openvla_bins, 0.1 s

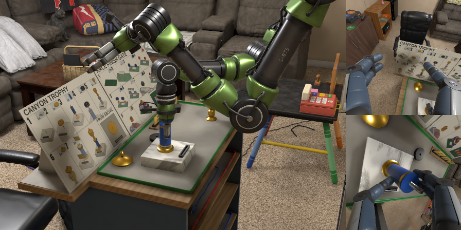R -25 48 1566, -3 57 82, -9 -82 57, 38, tips 0 -28 145, 12 27 146, -12 26 146. L -216 -156 1288, -80 46 39, 20 -41 89, 87, tips 0 53 146, 12 -51 147, -12 -52 147. Base. Camera 1614, -1 -91 -41

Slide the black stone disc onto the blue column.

127 127 128 128 164 144 46 128 128 128 128 128 128 128 128 128 128 128 128 128 128 128 177 128 128 128 128 128 128 128 128 128 128 128 128
